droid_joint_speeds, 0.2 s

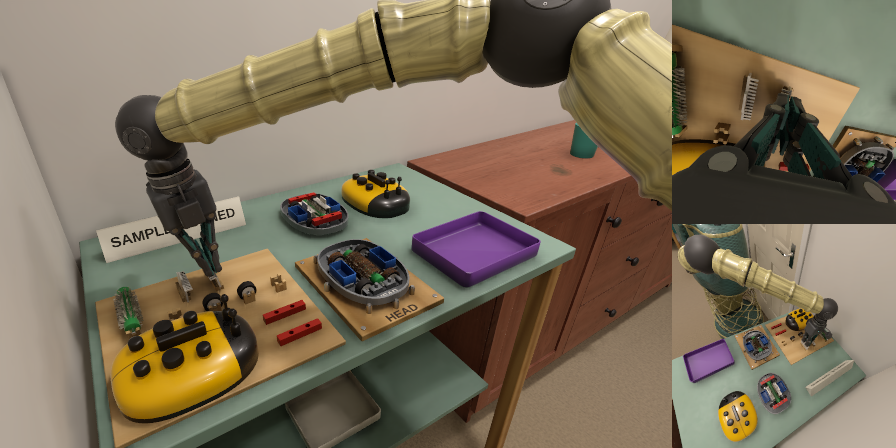R joints 123 10 45 70 -50 -79 52, 891 -59 861, -3 -16 -99, -21 -96 16, 2. Torso joints 411. Camera 336 172 1244, 63 -60 -49, -69 -72 -1

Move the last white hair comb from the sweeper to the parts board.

[0.00, 0.00, 0.01, 0.00, 0.02, 0.02, 0.00, 1.00, 0.000]
